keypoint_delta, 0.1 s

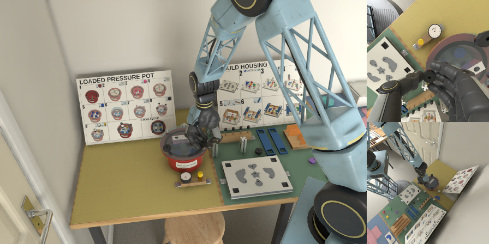R 46 834 884, 0 100 -1, -84 0 54, 24, tips 0 -21 174, 30 12 174, 0 26 178, -30 12 174. Camera 974, -3 64 77, 100 4 0

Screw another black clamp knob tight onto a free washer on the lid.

R498499499477500498522500502t500518493i500498500m500480495r500498500
